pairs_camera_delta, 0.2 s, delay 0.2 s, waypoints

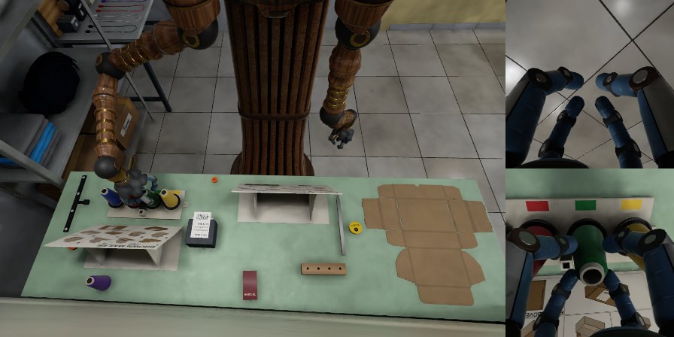R -477 115 1196, 12 42 90, 67 64 -39, 52, tips 0 -36 178, 36 0 178, 0 36 178, -36 0 178. L 579 -174 1809, 5 46 89, -100 -3 7, 30, tips 0 24 178, 25 0 179, 0 -25 179, -25 0 179. Base. Camera 1975, -5 -46 -89

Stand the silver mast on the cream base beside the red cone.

R: position x=-1 y=-6 z=-11 rotation rx=+0.0 ry=+0.2 rz=+0.0 grip=+5 thumb thumb_x=+0 thumb_y=-3 thumb_z=+1 index index_x=+3 index_y=+0 index_z=+1 middle middle_x=+0 middle_y=+3 middle_z=+1 ring ring_x=-3 ring_y=+0 ring_z=+1 | L: position x=-1 y=+0 z=+0 rotation rx=+0.0 ry=-0.1 rz=+0.0 grip=+1 thumb thumb_x=+0 thumb_y=+1 thumb_z=+0 index index_x=+0 index_y=+0 index_z=+0 ring ring_x=+0 ring_y=+0 ring_z=+0 | base forward=+0 left=+0 turn_left=+0.0
